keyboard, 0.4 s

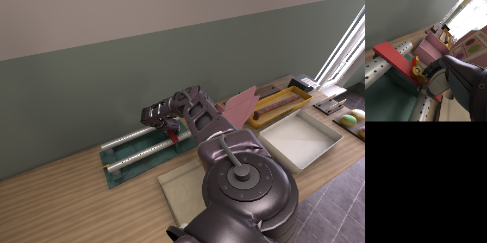R -57 660 529, -1 100 1, 86 0 51, 23, tips 13 18 104, 19 54 105, 2 54 105, -11 54 103, -23 50 92. Base. Head -54 48. Camera 773, 0 74 67, 100 0 0

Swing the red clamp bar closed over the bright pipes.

> d3 f1 w2 q4 x15 index 0 -1 0
